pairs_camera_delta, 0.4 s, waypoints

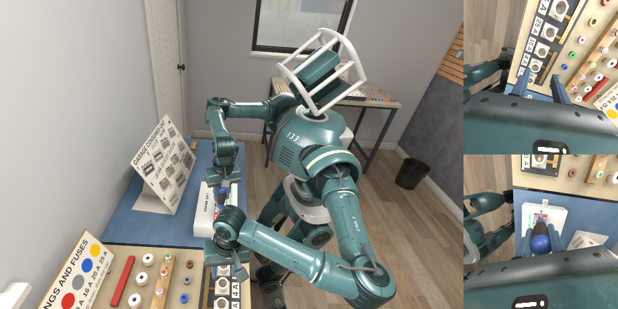R -36 145 860, -7 81 58, -94 14 -31, 29. L -21 322 672, -8 81 58, -98 3 -17, 42. Base. Camera 847, 6 -81 -58

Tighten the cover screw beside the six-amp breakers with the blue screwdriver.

R: position x=+2 y=-30 z=-9 rotation rx=+0.3 ry=-4.8 rz=-3.4 grip=-29 | L: position x=+0 y=+0 z=-1 | base forward=+0 left=+0 turn_left=+0.0
